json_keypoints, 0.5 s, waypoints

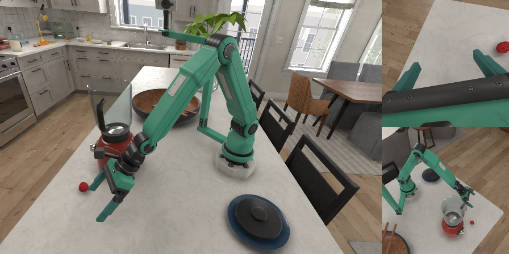R 550 -132 93, 66 -16 -73, -23 -97 0, 110. Camera 664 297 585, -65 -57 -50, -69 72 9
{"arm": {"points": [470.0, -112.5, 180.7, 564.8, -68.5, 92.9, 534.3, -194.6, 92.7]}}

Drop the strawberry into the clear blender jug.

{"arm": {"points": [515.1, -218.6, 132.7, 625.2, -194.5, 56.0, 574.6, -314.0, 55.4]}}
